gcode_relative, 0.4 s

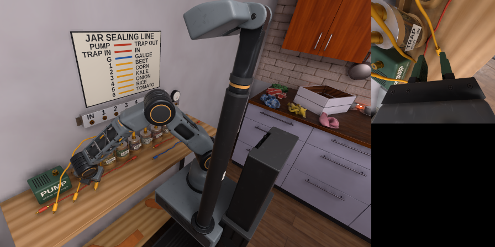R 414 347 91, 43 -23 -88, -76 -62 -21, 30. Base. Camera -214 551 757, 51 -68 -53, -76 -65 10

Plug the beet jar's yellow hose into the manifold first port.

G91 G1 X2.0 Y-5.1 Z-16.1 A1.5 B0.4 C5.0 S29.5
